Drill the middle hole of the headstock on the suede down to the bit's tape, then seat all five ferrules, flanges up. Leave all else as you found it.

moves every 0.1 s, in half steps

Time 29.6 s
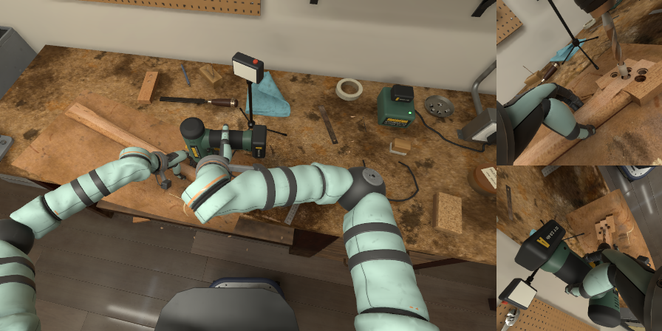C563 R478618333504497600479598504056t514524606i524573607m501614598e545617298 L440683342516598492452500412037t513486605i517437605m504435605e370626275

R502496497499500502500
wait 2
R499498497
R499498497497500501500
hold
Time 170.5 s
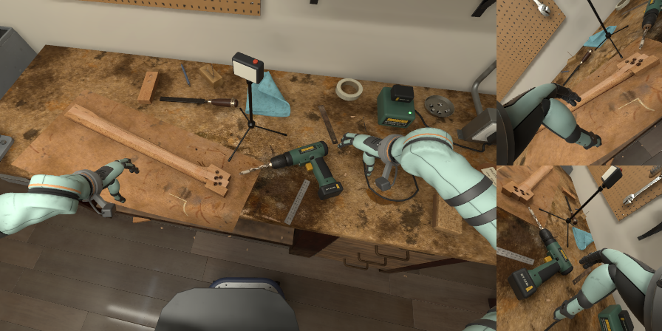C563 R560647332504600505449498586081t513490603i518589604m503589605e609608248 L413648315501600500483500401069t513501604i518420606m503420605e348595250

R514476487498536503500
R515476485498536503500
R517478486499538502500
R515478485499538502500
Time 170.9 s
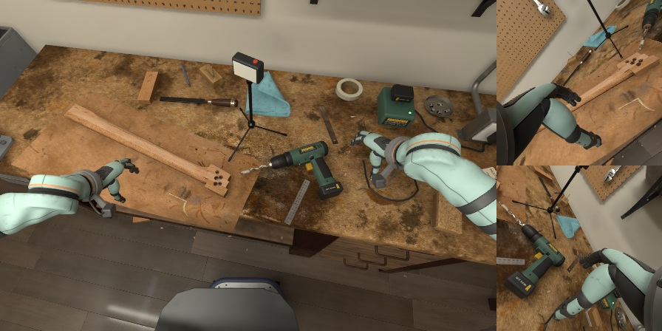C563 R563643330503600503476498597081t513490603i518589604m503589605e610602246 L413648315501600500483500401069t513501604i518420606m503420605e348595250

R515476485498538503500
R514476487498536503500
R514478487498536503500
R515478485498538503500
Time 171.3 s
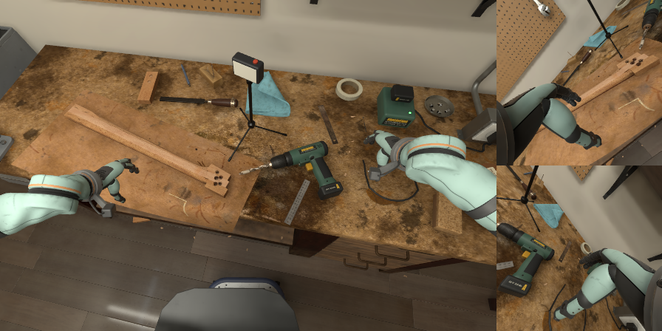C563 R566638327501600501504499600081t513490603i518589604m503589605e611597244 L413648315501600500483500401069t513501604i518420606m503420605e348595250

R514478487499534502500
R508484491499520502500
hold
R501498498500502500500
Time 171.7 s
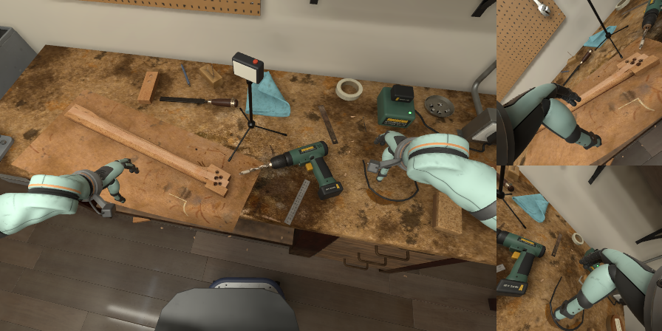C563 R568636325500600500521500598081t513490603i518589604m503589605e611594244 L413648315501600500483500401069t513501604i518420606m503420605e348595250

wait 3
R499496497
hold
R497498498
hold
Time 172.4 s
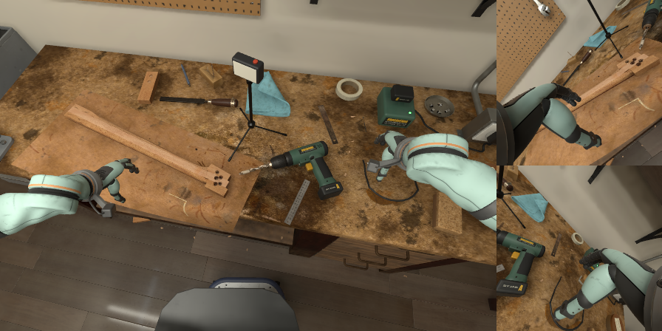C563 R568636325500600500521500598081t513490603i518589604m503589605e611594244 L413648315501600500483500401069t513501604i518420606m503420605e348595250

hold
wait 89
Rt500498500i500502500m500501500
Rt500492497i500509496m500506498
Rt499485492i500516491m500513493
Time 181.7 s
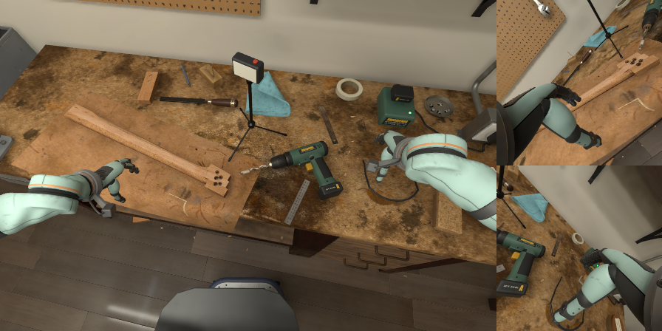C563 R568636325500600500521500598081t513485601i518595602m503593604e611594244 L413648315501600500483500401069t513501604i518420606m503420605e348595250

Rt498483489i500517488m500518488
Rt500487489i500512490m500515488
hold
hold
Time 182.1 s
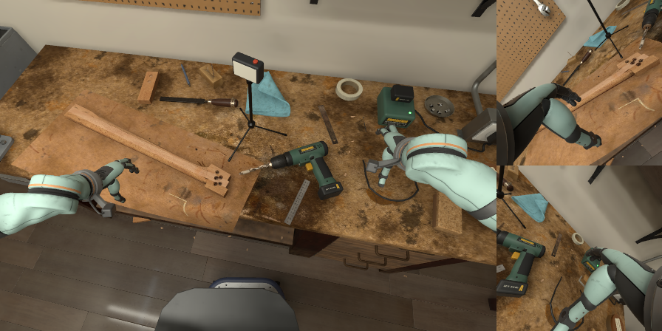C563 R568636325500600500521500598081t512469590i518610590m503610591e611594244 L413648315501600500483500401069t513501604i518420606m503420605e348595250

hold
R530496496500512500500t500501501i500497502m500499501
R561498493500524500500t500504504i500494504m500495504
R574498491500530500500t500504504
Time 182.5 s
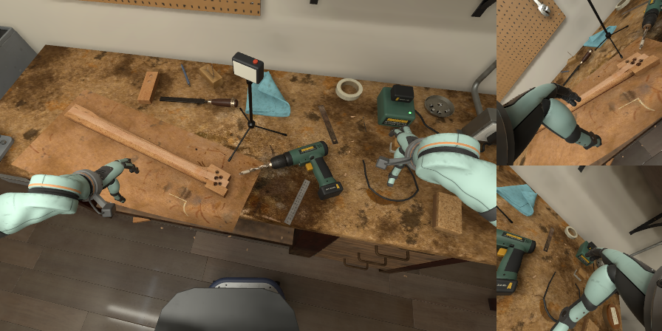C563 R577636325499600500533500595081t512471592i518606593m503607593e611591241 L413648315501600500483500401069t513501604i518420606m503420605e348595250

R574498491501530498500i500501500m500500501
R573498493501530498500t500509505i499494503m500498500
R572498494501530498500t500499499i500499501m500498502
R570498493500530500500t500504503i500495503m500497502
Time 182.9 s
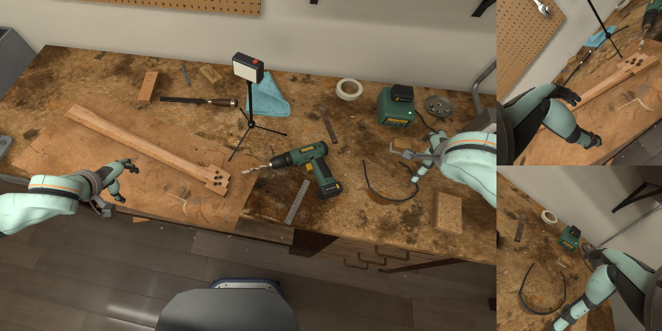C563 R593636324500600500554500584081t512476595i518603595m503605595e612586236 L413648315501600500483500401069t513501604i518420606m503420605e348595250

R571500492500530500500t501521509i500485506m500491504
R573500493501530498500t500501501i500499501m500499501
R567500492499528497500t500493496i500506497m500502499
R541498493499516497500
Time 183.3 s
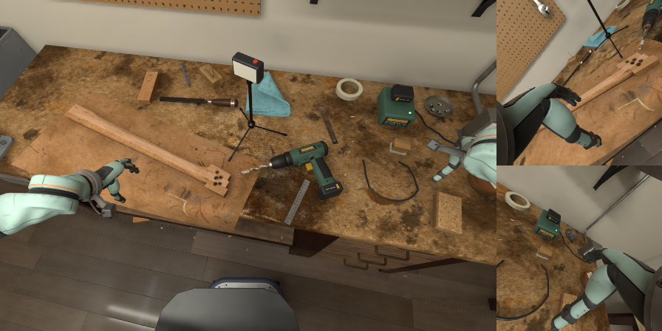C563 R608637323500600500570500571081t512478597i518602596m503603596e611583234 L413648315501600500483500401069t513501604i518420606m503420605e348595250

Rm500502499
hold
R497496498500500500500
hold
hold
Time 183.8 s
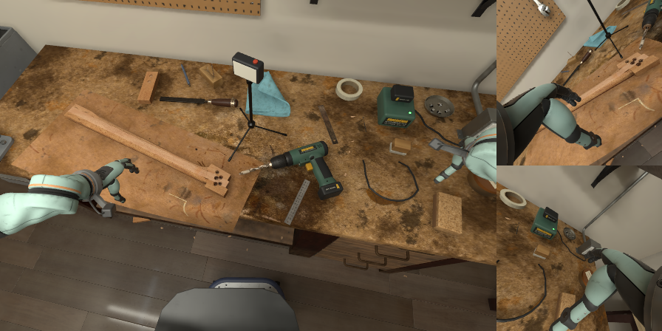C563 R608637323500600500571500571081t512474594i518604595m503604596e611583234 L413648315501600500483500401069t513501604i518420606m503420605e348595250

B499497503
B497489512
B494478525
B491468538
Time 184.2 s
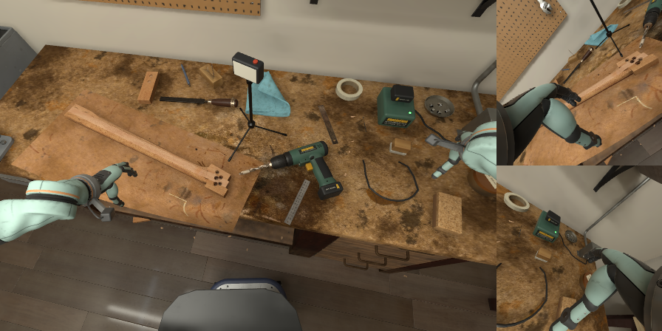C563 R607636327501600500568500574081t512474594i518604595m503604596e615583238 L412649312501600500487500401069t513501604i518420606m503420605e351595243

R515502494 B489459550
B487450559
B485444566
B485440571
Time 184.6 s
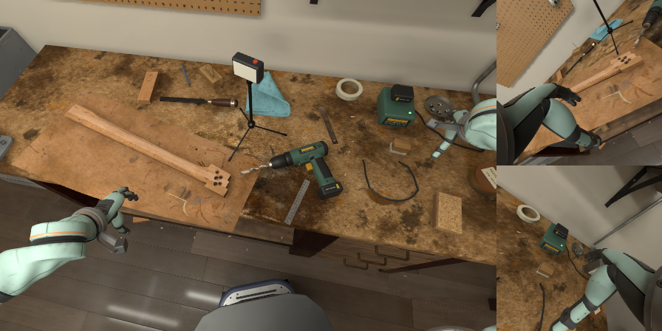C563 R609637342500600500554500584081t512474594i518604595m503604596e631583257 L420648293501600501504501400069t513501604i518420606m503420605e370595216

B485439574
B485439573
B486441570
B486445565
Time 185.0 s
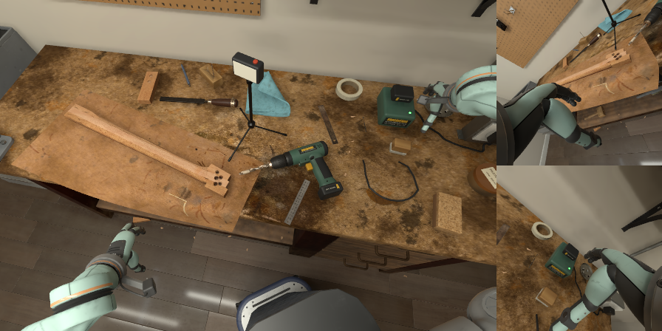C563 R605637363500600500534500594081t512474594i518604595m503604596e645584284 L431648273500600501526501404069t513501604i518420606m503420605e399595186

B487452557
B490461547
B492471536
L490502497 B494481523
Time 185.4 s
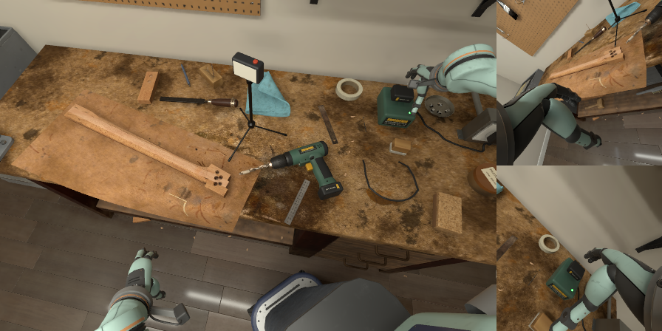C563 R600637376500600500519500598081t512474594i518604595m503604596e650584304 L442647261500600501541501409069t513501604i518420606m503420605e423595170

B498492510
hold
hold
hold
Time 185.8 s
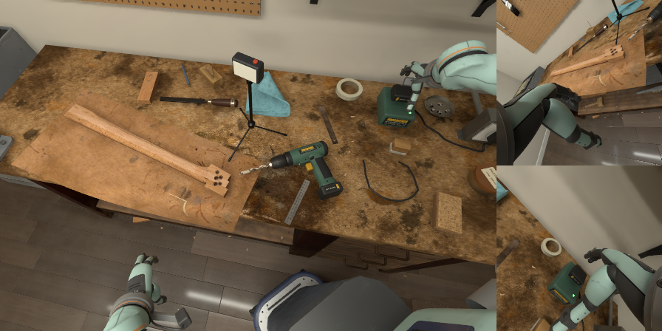C563 R597637378500600500517500598081t512474594i518604595m503604596e651584307 L441648260501600501542500409069t513501604i518420606m503420605e425595169

hold
hold
hold
hold
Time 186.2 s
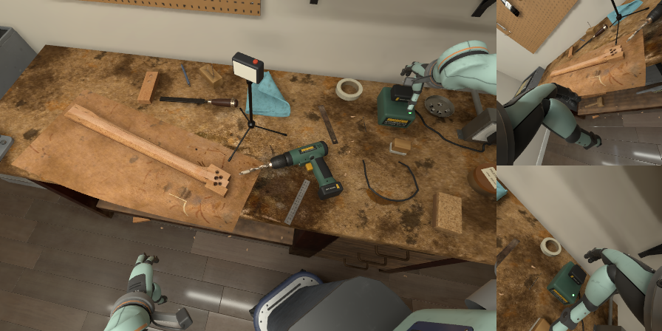C563 R598637378500600500518500598081t512474594i518604595m503604596e651583306 L442648260500600501542500409069t513501604i518420606m503420605e425595169

hold
hold
R539504513500506500500
R582512530503510499500
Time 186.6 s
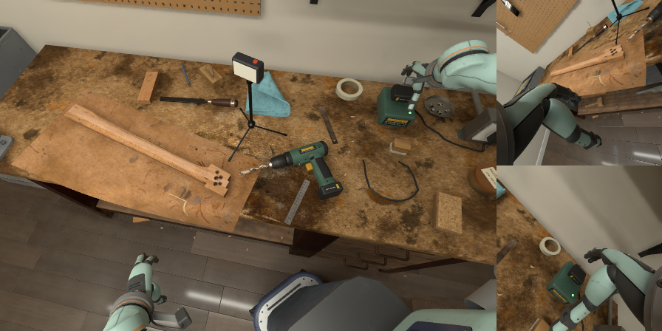C563 R601637379500600500519500598081t512474594i518604595m503604596e651582306 L442648260500600501542500409069t513501604i518420606m503420605e425595169

R598514534503512499500
R596514533503512499500
R593516534503512499500
R589516534503512499500
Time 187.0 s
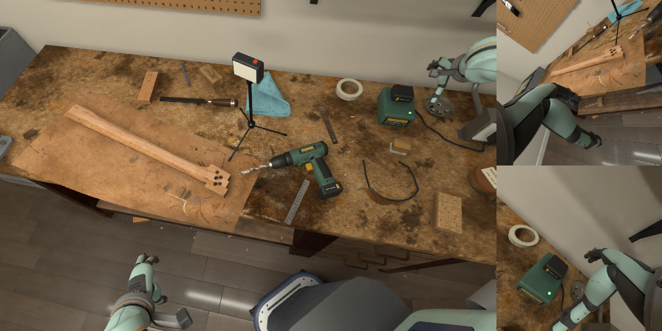C563 R622641388500600501528499596081t512474594i518604595m503604596e653578302 L442648260500600501542500409069t513501604i518420606m503420605e425595169

R583522533501510498500
R577530530501510498500
R570538523503510499500
R562544521503508499500
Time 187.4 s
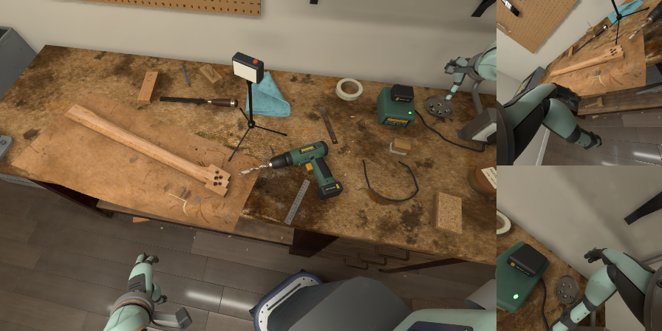C563 R639648395501600502535498594081t512474594i518604595m503604596e653583304 L442648260500600501542500409069t513501604i518420606m503420605e425595169

R555548520503508499500
R552552518501508498500
R550554517501506498500
R549554518503506499500
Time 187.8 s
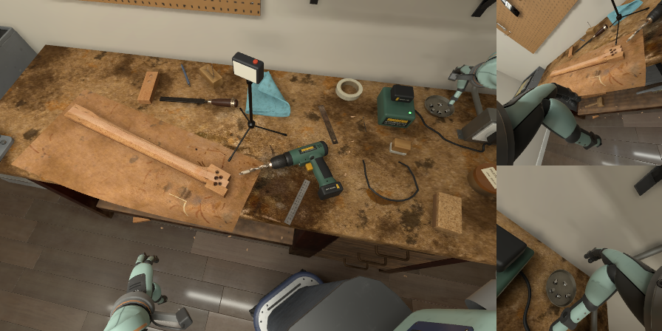C563 R652660400501600502540497592081t512474594i518604595m503604596e653595307 L442648260500600501542500409069t513501604i518420606m503420605e425595169

R549554518503506499500
R544550516503506499500
R526530507501504498500
R506508501
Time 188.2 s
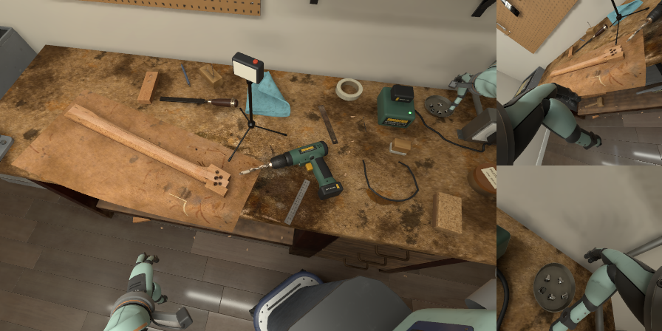C563 R661671403501600503544497590081t512474594i518604595m503604596e649606310 L442648260500600501542500409069t513501604i518420606m503420605e425595169

hold
hold
hold
hold
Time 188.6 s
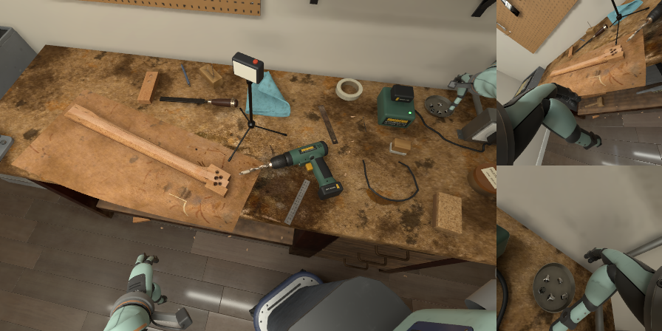C563 R661671403502600503544496590081t512474594i518604595m503604596e649606310 L442648260500600501542500409069t513501604i518420606m503420605e425595169

hold
hold
hold
R497496496
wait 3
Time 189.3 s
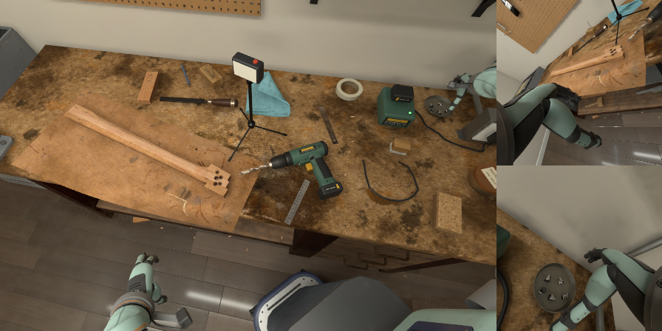C563 R660671403502600503544496590081t512474594i518604595m503604596e649606310 L442648260500600501542500409069t513501604i518420606m503420605e425595169

R497516501
R497536505
R497542505
R498540503
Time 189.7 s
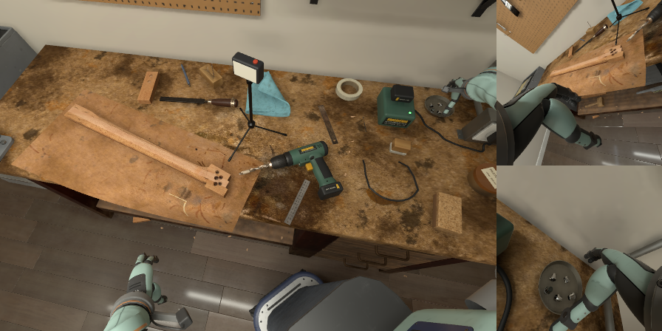C563 R660678405502600503544497590081t512474594i518604595m503604596e646612312 L442648260500600501542500409069t513501604i518420606m503420605e425595169

R499532502
R500524500
R501518498
R499514497
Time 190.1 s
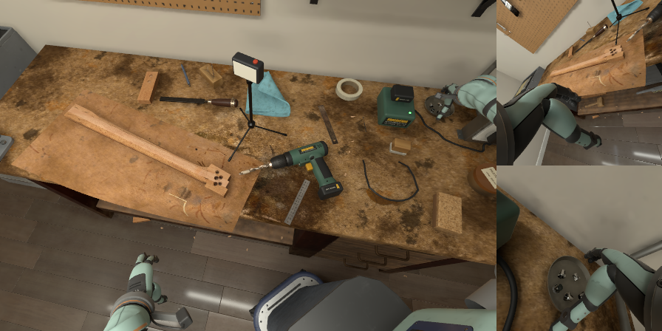C563 R660685405502600503544497590081t512474594i518604595m503604596e643617313 L442648260500600501542500409069t513501604i518420606m503420605e425595169

R499506497
hold
hold
hold
Rt500505503i500495504m500495504
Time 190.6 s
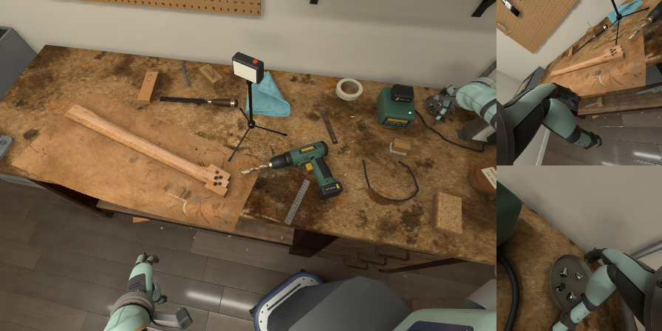C563 R660686405502600503544496590081t512474595i518604595m503604596e642618313 L442648260500600501542500409069t513501604i518420606m503420605e425595169

Rt500511506i500490507m500490507
Rt500511507i500488508m500488508
Ri500487507m500488506
Rt501504502i500496501m500488503
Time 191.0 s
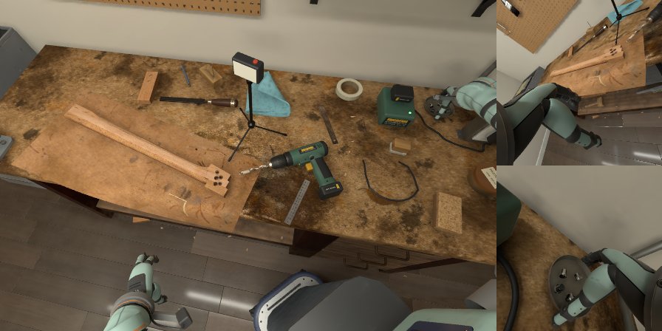C563 R660686405502600503544496590081t512484601i518593603m503592604e642618313 L442648260500600501542500409069t513501604i518420606m503420605e425595169

Rt500499499i500496501m500501499
Rt500501499i500495502m500502499
Rt500507502i500492503m500500499
Rt500508502m500496500
Rt500511504i500488504m500492503
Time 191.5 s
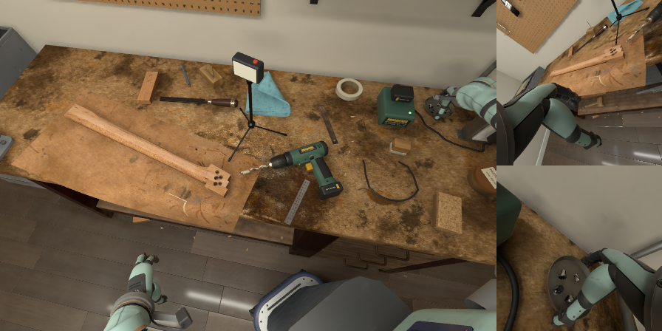C563 R660686405502600503544496590081t513485600i518591603m503591603e642618313 L442648260500600501542500409069t513501604i518420606m503420605e425595169

Rt500511503
Rm500494502
Rt499511503
R499496497
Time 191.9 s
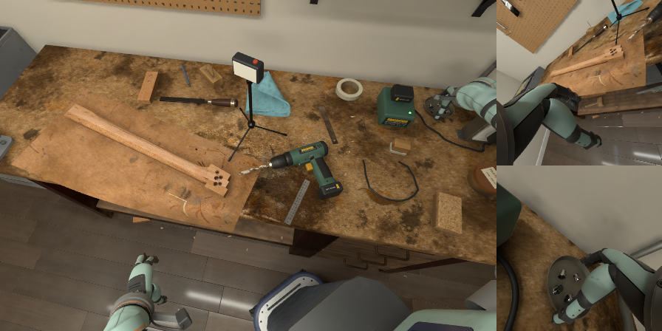C563 R660686405502600504544496590081t513485601i518591604m503590605e642618313 L442648260500600501542500409069t513501604i518420606m503420605e425595169

R501488498
R501478498
R499470497
R500464496
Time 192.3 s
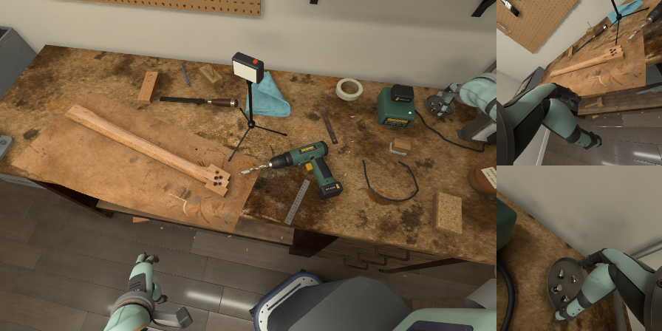C563 R660682405502600503544496590079t512492603i518582606m503586605e644615313 L442648260500600501542500409069t513501604i518420606m503420605e425595169

R498456495t500510502i499489502m500492501
R499462497t501507501i500492500m500494500
R501480498t501495500i500505498m500500499
Rt500498500i500510498m500502499
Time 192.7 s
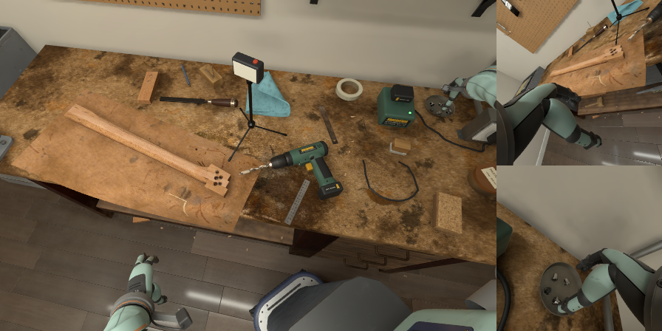C563 R660676405502600503544496590072t513495604i518578606m503582605e646611312 L442648260500600501542500409069t513501604i518420606m503420605e425595169

Rt500498500i500508499
hold
hold
Rt500497499i500503499m500504500
Rt500491497i500509497m500510499
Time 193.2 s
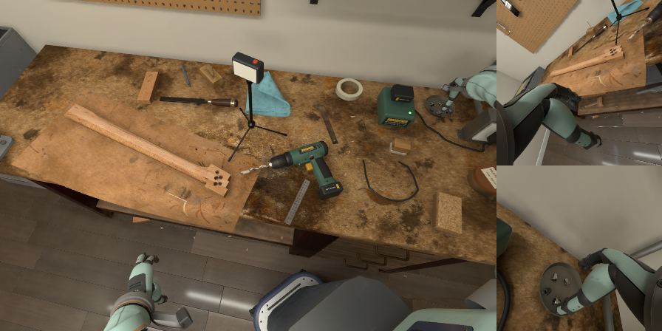C563 R660676405502600503544496590076t513495604i518584606m503584605e646611312 L442648260500600501542500409069t513501604i518420606m503420605e425595169

Rt500486494i500514493m500514495
Rt499484492i500516491m500516492
Rt498488493
hold
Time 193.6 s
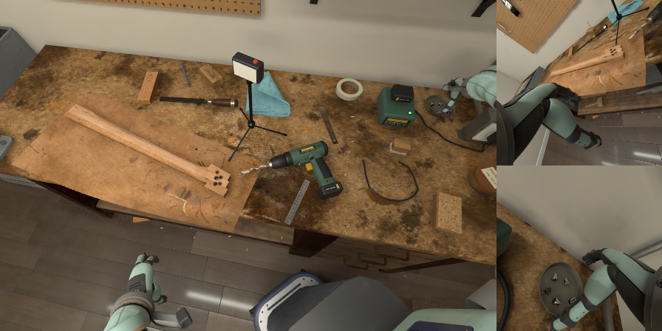C563 R660676405502600503544496590081t512478597i518601597m503601598e646611312 L442648260500600501542500409069t513501604i518420606m503420605e425595169

Rt501497498
Ri500501499m500501499
hold
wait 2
R501500498
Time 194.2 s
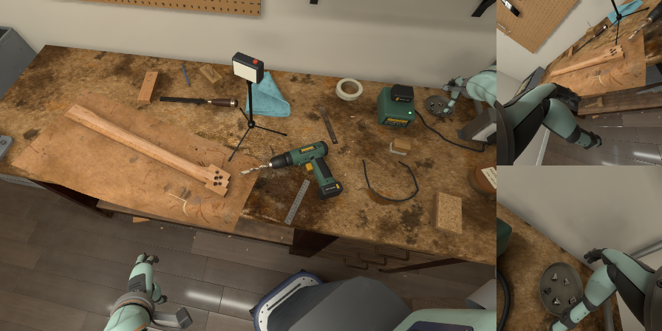C563 R660676405502600503544496590081t513475595i518603595m503604596e646611312 L442648260500600501542500409069t513501604i518420606m503420605e425595169

R503504499
R503506499
R503508499
R501508498
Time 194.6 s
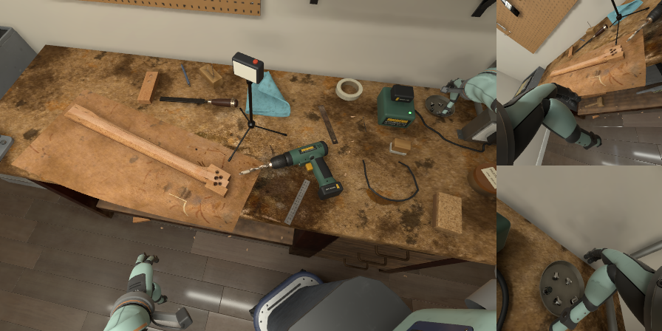C563 R661679406502600503544496590081t513475595i518603595m503604596e645613313 L442648260500600501542500409069t513501604i518420606m503420605e425595169

R501508498
R501512498
R499516497
R499516497
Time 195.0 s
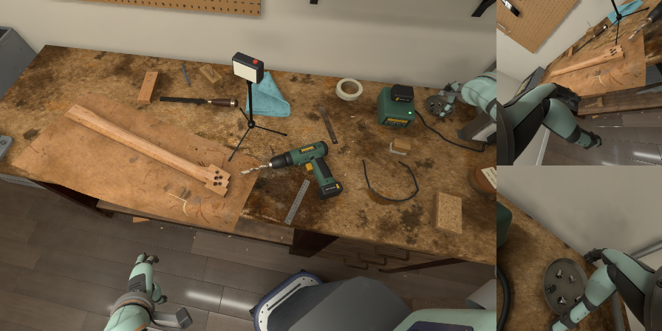C563 R661683406502600503544496590081t513475595i518603595m503604596e643616313 L442648260500600501542500409069t513501604i518420606m503420605e425595169

R499514497
R501512498
R499510497
hold
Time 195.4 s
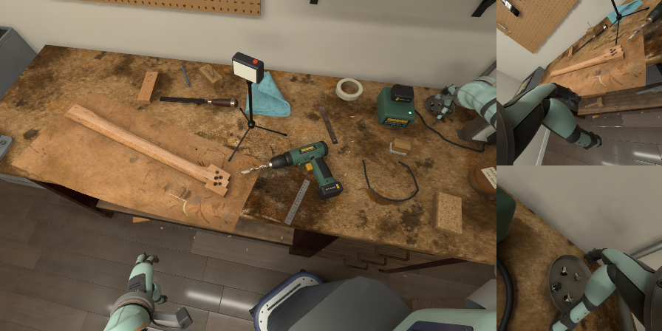C563 R661686406502600503544496590081t513475595i518603595m503604596e641618314 L442648260500600501542500409069t513501604i518420606m503420605e425595169

hold
hold
R501500498
R501506498499500502500
R499508497
